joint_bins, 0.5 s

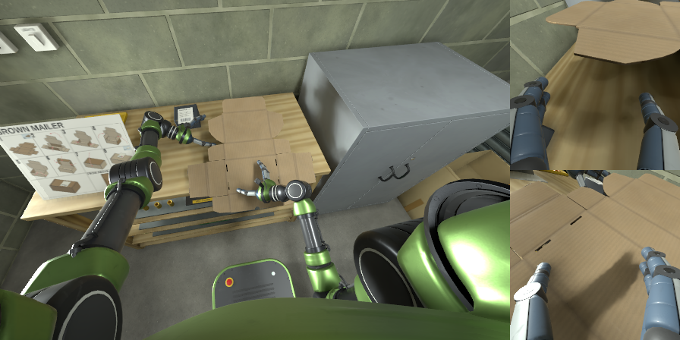R joints -3 -16 124 53 -82 23, 495 -60 33, 83 43 -36, 55 -74 39, 126, tips 0 -75 146, 12 74 147, -12 74 147. L joints 8 56 26 52 -106 -29, 769 108 68, 40 -85 -35, -87 -24 -43, 126, tips 0 75 145, 12 -74 147, -12 -74 147. Torso joints 521. Base. Head -10 57. Camera 103 -12 694, 54 -9 -84, -17 -99 0

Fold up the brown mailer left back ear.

128 132 128 127 121 138 255 128 128 128 128 128 128 128 128 128 120 112 121 181 138 149 255 128 128 128 128 128 128 128 128 128 128 128 128 128 128 128
